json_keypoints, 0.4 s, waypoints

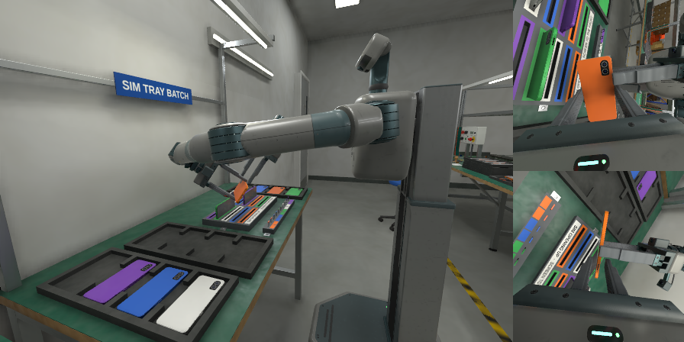R 537 156 986, 49 29 -82, 71 42 57, 30. L 551 199 954, -71 -42 -57, -49 -29 82, 75. Base. Camera 152 997 1193, 37 -91 -19, -93 -37 -2
{"right": {"points": [478.2, 120.8, 1084.7, 519.6, 145.1, 971.8, 555.2, 166.0, 1000.6]}, "left": {"points": [636.1, 249.1, 1023.1, 528.0, 185.4, 993.0, 574.6, 213.0, 915.6]}, "base": [0.0, 0.0, 0.000]}

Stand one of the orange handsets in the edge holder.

{"right": {"points": [486.3, 126.2, 1071.6, 538.2, 156.6, 967.3, 552.6, 165.0, 978.9]}, "left": {"points": [636.5, 249.4, 1023.2, 530.9, 187.2, 989.2, 572.4, 211.8, 919.9]}, "base": [0.0, 0.1, 0.000]}
